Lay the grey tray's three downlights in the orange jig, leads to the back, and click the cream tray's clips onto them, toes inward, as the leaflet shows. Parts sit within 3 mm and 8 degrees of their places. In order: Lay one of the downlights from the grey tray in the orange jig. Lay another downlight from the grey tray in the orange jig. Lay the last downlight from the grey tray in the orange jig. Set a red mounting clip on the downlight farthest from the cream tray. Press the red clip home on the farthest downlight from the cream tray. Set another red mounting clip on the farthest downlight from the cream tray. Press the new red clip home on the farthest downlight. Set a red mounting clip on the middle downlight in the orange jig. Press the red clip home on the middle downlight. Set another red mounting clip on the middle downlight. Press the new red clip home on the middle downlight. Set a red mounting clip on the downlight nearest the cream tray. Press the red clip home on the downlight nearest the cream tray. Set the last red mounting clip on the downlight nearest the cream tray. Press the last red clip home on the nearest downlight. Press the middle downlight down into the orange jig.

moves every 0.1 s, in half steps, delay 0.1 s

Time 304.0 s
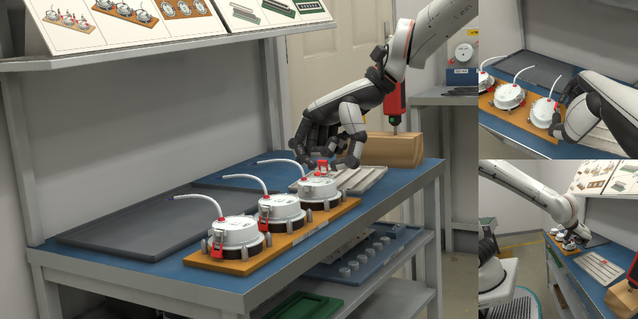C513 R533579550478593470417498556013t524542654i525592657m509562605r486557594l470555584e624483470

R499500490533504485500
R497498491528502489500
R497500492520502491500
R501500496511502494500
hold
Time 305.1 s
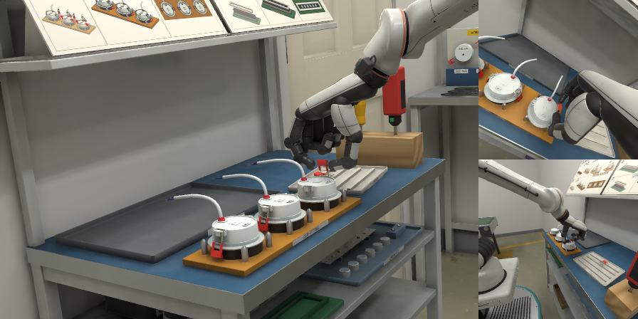C513 R533578550490599494418495557012t524542654i525591657m509562605r486557594l470555584e632484459

R502500499t500503500i500495500
Rt500502500i501495500
Rt500502500i501495500
Rt500499499i500499499
Rm500500499r500500498l500500499
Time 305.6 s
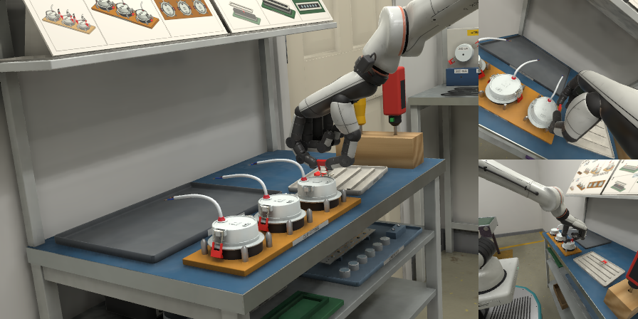C513 R533578550490599494418495557004t524547655i526585657m509562605r486557594l470555584e632484459

Rm500500498l500501498
Rt500501500i500498500m500500497r500501497
hold
R504500501
R509498508
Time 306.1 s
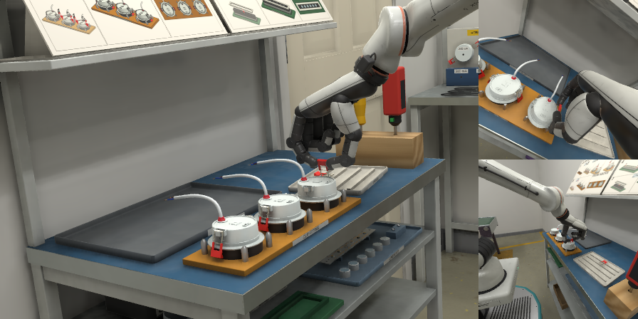C513 R533578550490599494418495557005t524546655i525584657m509562603r486558591l470556583e632484459

R511498515
R515500520
R515502520
R517506520
R515512518
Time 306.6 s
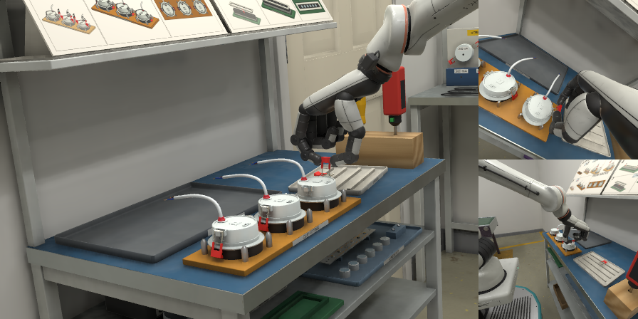C513 R535577554490599494418495557005t524546655i525584657m509562602r486558591l470556582e631484460

R514516516
R513518515
R510520511
R509520508
R506522504
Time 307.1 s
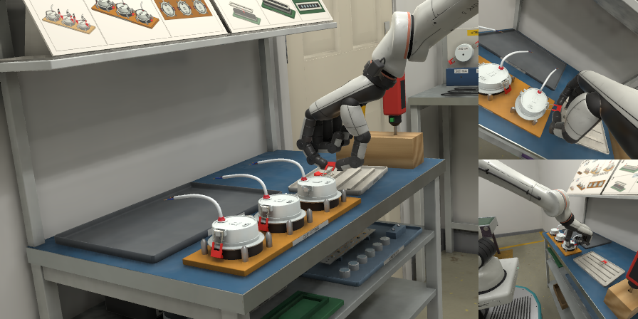C513 R538581558490599494418495557005t524546655i525584657m509562602r486558591l470556582e628483463

R504520501
R502522499
R501522497
R501522496
R500518494
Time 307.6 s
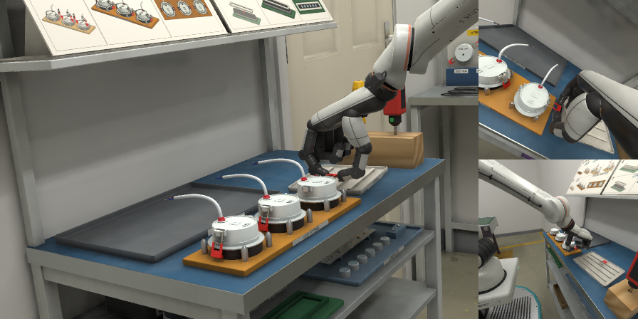C513 R539587559490599494418495557005t524546655i525584657m509562602r486558591l470556582e627483466

R501510496i500499500
Rt500499500i500501500
Rt500498500i500502500
Rt500497500i500502500
Rt500497500i499503500
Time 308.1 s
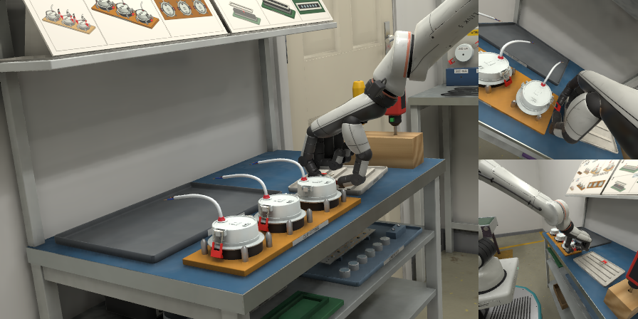C513 R538589558490599494418495557007t524545655i525585657m509562602r486558591l470556582e626483466

Ri499505500m500500501r500500501l500500501
Rt501500500m500500502r500500502
Rm500500502l500499502
Rt500501500m500500502
R502498499i500500499r500499501
R502484499
